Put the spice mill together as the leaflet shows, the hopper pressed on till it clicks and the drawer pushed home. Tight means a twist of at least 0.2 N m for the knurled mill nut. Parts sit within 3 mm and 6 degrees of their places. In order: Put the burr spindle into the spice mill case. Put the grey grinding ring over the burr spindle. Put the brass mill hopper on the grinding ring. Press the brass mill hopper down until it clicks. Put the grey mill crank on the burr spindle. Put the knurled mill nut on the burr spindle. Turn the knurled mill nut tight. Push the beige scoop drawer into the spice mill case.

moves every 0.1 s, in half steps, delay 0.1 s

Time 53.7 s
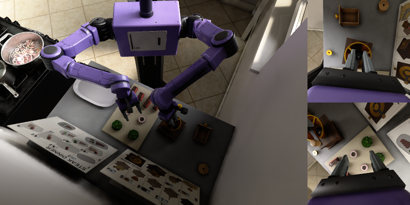C567 R473729333518594471415500448064e386677383 L523734326531593480444500417022e571658384

hold
hold
hold
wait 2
R513500505490496492486 L498472518
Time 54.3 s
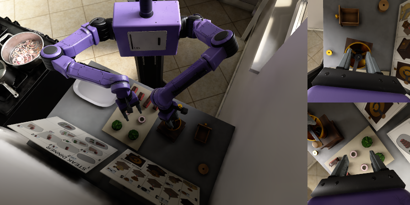C567 R473729333518594471415500448064e386677383 L523734326531593480444500417042e571658384

R529500508481490482500 L497450537502504501503
R548498515469482469500 L504446559510522508500
R560496522459476460500 L516464578522544516500
R568494525453474455500 L535486596530562524500
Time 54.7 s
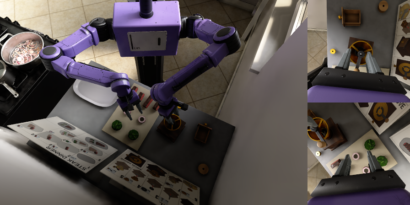C567 R476729334526590464417502444050e384680384 L523729330529594480442501419045e574655388

R574492525450472452500e461568524 L547500609533572525500
R577490528448470449500e464578523 L551512612535576528500
R576490530448470449500 L546526606533572525500
R569488532448470449500 L536556588527556520500
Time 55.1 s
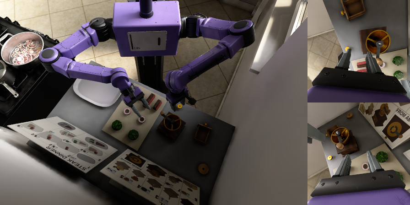C567 R488728337553567448428504431050e378690388 L530727346510599489416503446045e593658398

R563490532453472455500 L528590568517534511500
R555498518466480466500 L517614540509516505500
R548504503480488480500 L510620521
R532506493 L504606506502502501500
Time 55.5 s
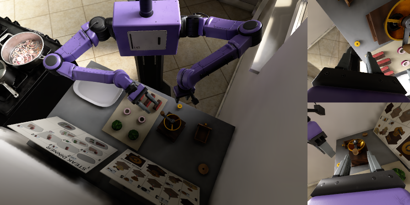C567 R499726342574537444440501420050e376703390 L535739359500600499405500469045e604665403

R517504494496498494500 L501584503
R505500498 L499552502
hold
hold
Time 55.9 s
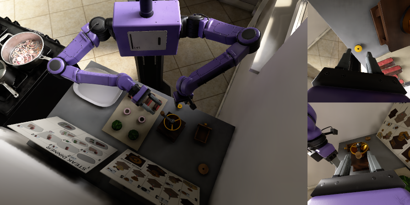C567 R503727341577531444441500419050e378707389 L536755359500600501405500470045e603671399

hold
hold
hold
hold
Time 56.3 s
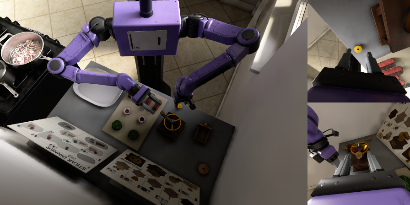C567 R503727341577531444442500419050e378707389 L535755360500600500405500470045e603671399

hold
R512512491499498502500 L502518501
R524522481 L504538499
R535528474 L504552499500498500500
R536524473 L503554499
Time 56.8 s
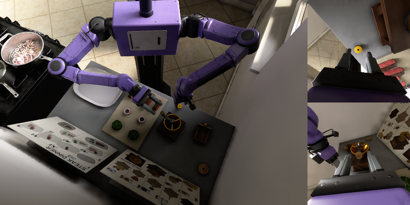C567 R504729340578531445442500418050e380707388 L536758360500600500405500470045e603672399

R534518476 L503544499
R531514479 L500532500
hold
R511504493 L499508502
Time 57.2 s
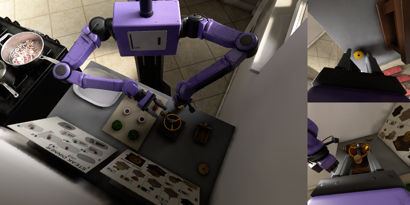C567 R510732335578531445442499418050e385710384 L536765359500600500405500469045e602675396

hold
hold
hold
R500500500500500500475 L500500500500500500460
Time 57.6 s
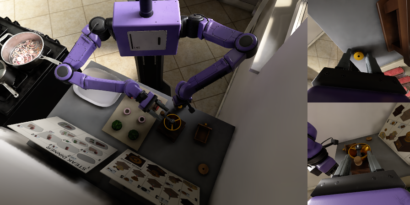C567 R511733335577531445442499418050e387710383 L536767360500600500405500469045e602675396

L500500500500500500460
R500500500 L500500500500500500466
hold
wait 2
L500470500
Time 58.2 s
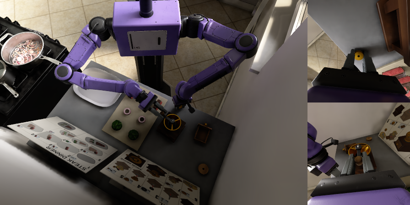C567 R511733334577531445442499418025e387710383 L536767360500600500405500469026e602675396

L500438500
L500400500
L499380497
L492370486
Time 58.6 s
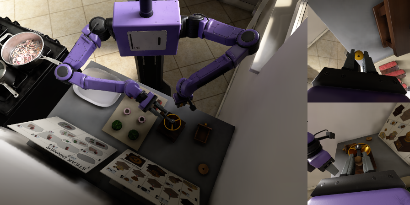C567 R511733334578531445442499418025e387710383 L536756359500600500405500469026e604672399

L485372471
L474384444
L463398420
L454414404500498500500
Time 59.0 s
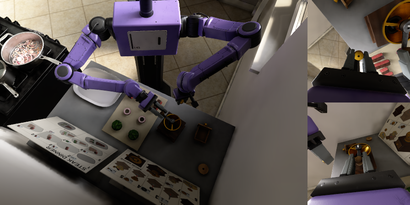C567 R511733335577531445442499418025e387710383 L534736354500600500405500469026e602664402

L449426396
L447432393
L450440397
L464470419
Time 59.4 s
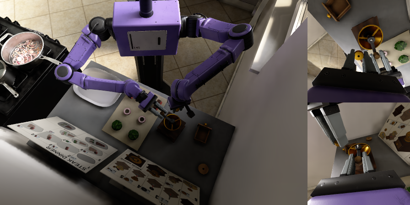C567 R511733334577531445442499418025e387710383 L525723337500600501405500468026e589659393

L477504447
L489520472
hold
hold
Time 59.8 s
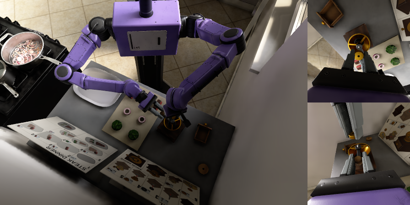C567 R511733334577531445442500418025e387710383 L521723328500600500405500468026e580659388

L500500500500498500500
L499500502
hold
hold
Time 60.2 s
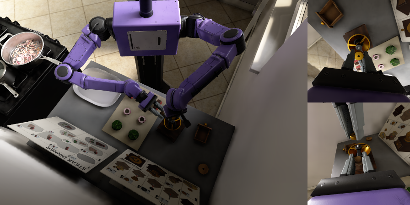C567 R511733334577531445442499418025e387710383 L521723328500600500405500467026e580659387

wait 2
L500500500
L501506498
L501510496
L504514495
L504514495
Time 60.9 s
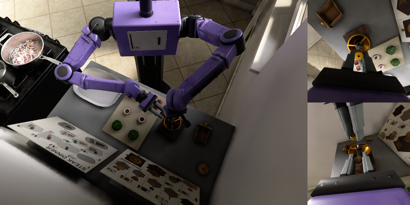C567 R511733335577531445442499418025e387710383 L521724328500600500405500467026e580659387

L504514495
L501512496
L501512496
L501514498
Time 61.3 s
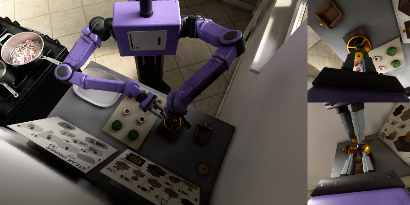C567 R511733334577531445442499418025e387710383 L522726327500600500405500467026e580661386

L500514500
L500514500
L500512500
L500512500
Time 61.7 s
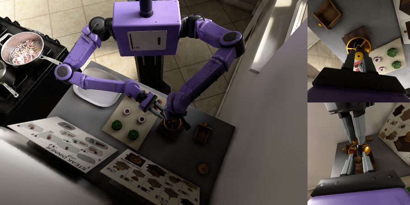C567 R511733334577531445442499418025e387710383 L522729327500600500405500467026e580662386

L499512502
L499514502
L500514500
L500512500
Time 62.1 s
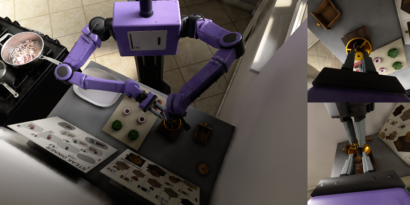C567 R511733334577531445442499418025e387710383 L522731327500600500405500467026e580662385

L500508500
hold
hold
L500500500500508500500
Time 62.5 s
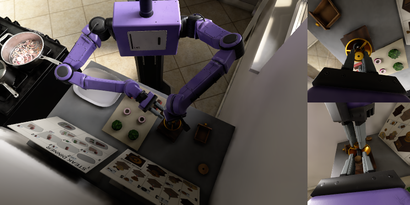C567 R511733334577531445442499418025e387710383 L522732327500600500405500467026e580663385

L500500500500544500500
L500500500500588500500
L500500500500620500500
L500500500500634500500
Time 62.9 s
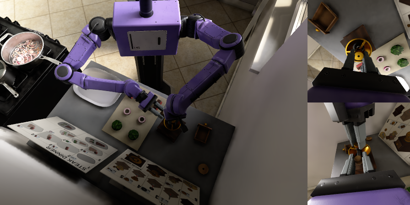C567 R511733334577531445442499418025e387710383 L522732327500600500401500487026e580663385

L500500500500636500500
L502500501500638500500
L502500501500638500500
L502500501500640500500
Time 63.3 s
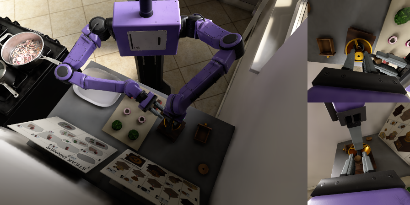C567 R511733335577531445442499418025e387710383 L522732327500600500419500559026e580663385

L500500500500638500500
L500500500500638500500
L500500500500638500500
L500500500500640500500
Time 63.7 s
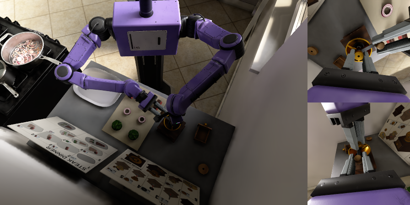C567 R511733335578531445442499418025e387710383 L522732327500600500485500599026e580663385

L500500500500640500500
L500500500498640499500
L501500498498638499500
L501500498500638500500
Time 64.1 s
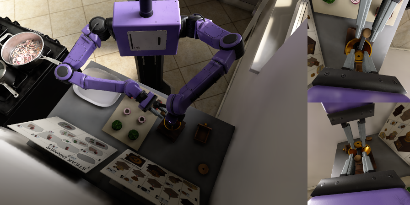C567 R511733335577531445442499418025e387710383 L522732327500600500561500580026e580663385

L501500498500638500500
L501500498500632500500
L501500498500596500500
L501500498500546500512
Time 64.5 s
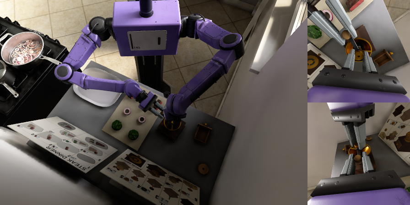C567 R511733335577531445442499418025e387710383 L522732327500600500599500514026e580663385

L500500500500474500500
L500500500500414500500
L499500502500376500500
L500500500500360500500
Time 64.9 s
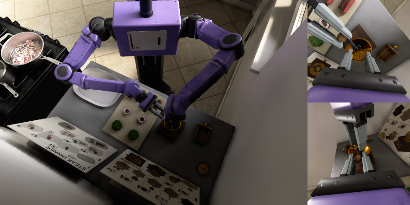C567 R511733334577531445442500418025e387710383 L522732327500600500599500511038e580663385

L500500500500356500500
L500500500500356500500
L500500500500356500500
L499500502500356500500
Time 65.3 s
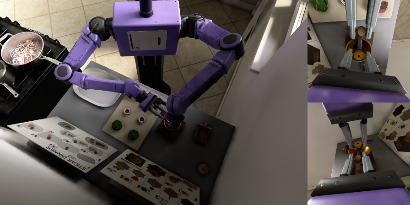C567 R511733334577531445442499418025e387710383 L522732327500600500561500579038e580664385

L500500500500356500500
L500500500500356500500
L500500500500356500500
L500500500500356500500
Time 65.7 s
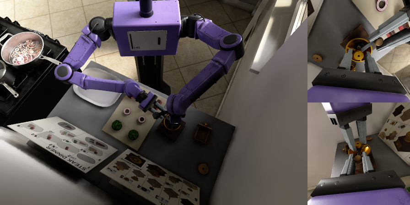C567 R511733334577531445442499418025e387710383 L522733327500600500484500599038e581664385

L499500502500356500500
L499500502500356500500
L499500502500356500500
L500500500500356500500e495496502
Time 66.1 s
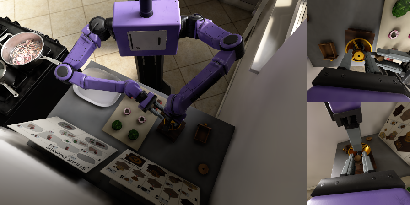C567 R511733334577531445442499418025e387710383 L522733327500600500417500555038e581664385

L500500500500356500500
L500498500500356500500
L500498500500356500500
L500500500500356500500
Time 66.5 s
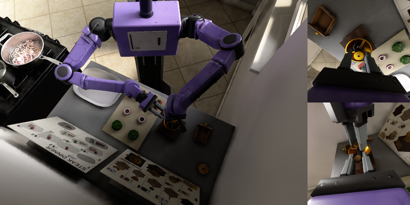C567 R511733334577531445442500418025e387710382 L522733327499600500403499477038e581664385

L500500500500356500500
L500500500500356500500
L500500500502356501500
L500500500502356501500
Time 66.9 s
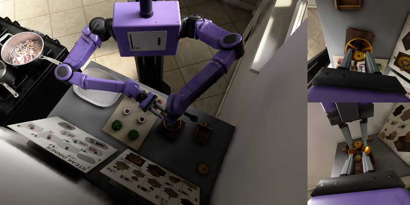C567 R511733334577531445442499418025e387710382 L522732327500600499451499413038e581664385

L500500500502356501500
L500500500500356500500
L500500500500356500500
L500500500500362500500
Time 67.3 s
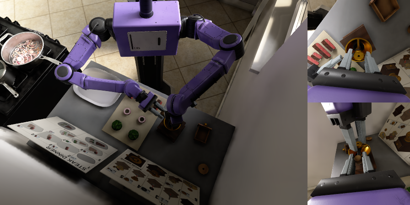C567 R511733334577531445442499418025e387710382 L522733327500600500531500405038e581664385

L500500500500400500500
L500500500500452500462
L499500502500526500500
L499500502500586500500
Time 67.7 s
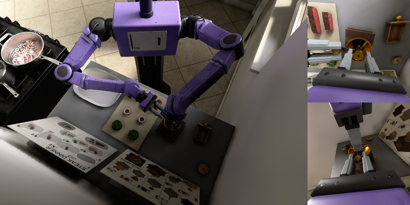C567 R511733334577531445442499418025e387710382 L522733326500600500580500440038e581664385

L499500502500624500500
L500500500500640500500
L500500500500644500500
L500500500501644498500
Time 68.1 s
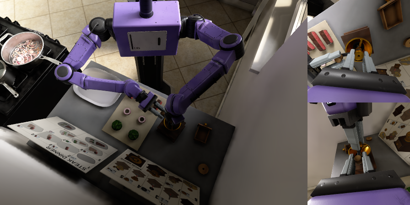C567 R511733335578531445442500418025e387710382 L522733327500600500536500407027e581664385

L500500500501644498500
L500500500500644500500
L502500501500644500500
L502500501500644500500
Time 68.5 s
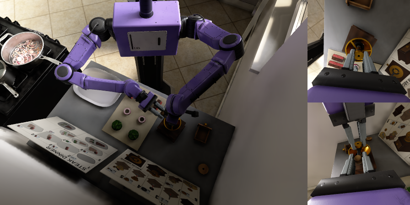C567 R511733335577531445442499418025e387710382 L522733327500600500456500410027e580664385

L500500500500644500500
L500500500500644500500
L500500500500644500500
L500500500498644499500
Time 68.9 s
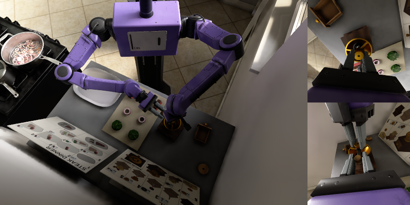C567 R511733335578531445442499418025e387710382 L522733327500600501404500471027e580664385

L500500500500646500500
L500500500499646502500
L500500500500644500500
L500500500499644502500
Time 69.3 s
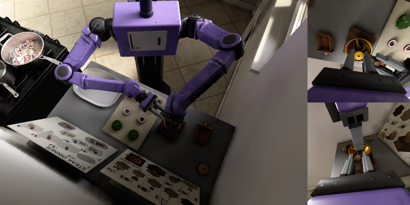C567 R511733335578531445442499418025e387710382 L522733327500600500414500551027e580664385

L500500500500644500500
L500500500500644500500
L500500500500644500500
L500500500500644500500
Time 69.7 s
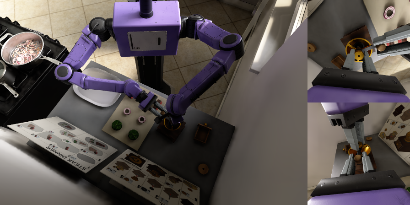C567 R511733335577531445442499418025e387710382 L522733327500600500479500598027e580664385

L500500500500644500500
L500500500500644500500
L500500500500644500500
L500500500502644501500
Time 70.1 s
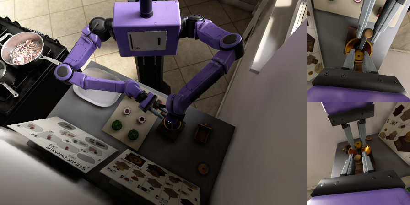C567 R511733335577531445442499418025e387710382 L522733327500600500557500582027e580664385

L499500502502644501500
L499500502500638500500
L499500502500600500500
hold
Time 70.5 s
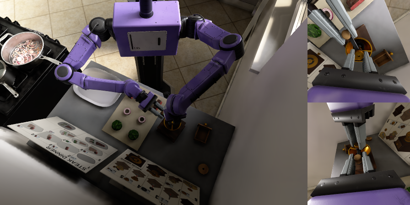C567 R511733334578531445442500418025e387710382 L522733327500600500599500515027e581664385

hold
hold
hold
hold
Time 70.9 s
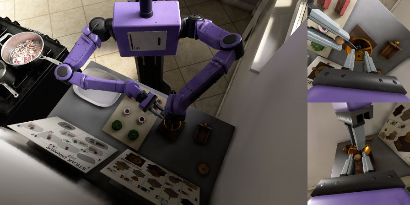C567 R511733335578531445442500418025e387710383 L522733327500600500600500491027e581664385

L500500500500456500511
L500500500500410500500
L500500500500372500500
L500498500500360500500
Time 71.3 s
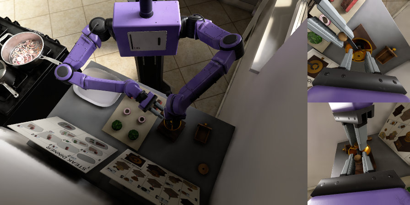C567 R511733334577531445442499418025e387710383 L522733327500600500598500520038e580664385

L500498500500356500500
L500500500500356500500
L500500500499356502500
L500500500499356502500e499494502
